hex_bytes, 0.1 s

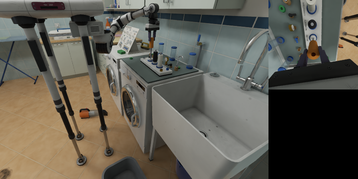R 147 225 1151, 0 100 0, -86 0 -52, 35. Base. Camera 1307, 0 53 85, 100 1 0

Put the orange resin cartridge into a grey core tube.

800800817800800800FFE800800800
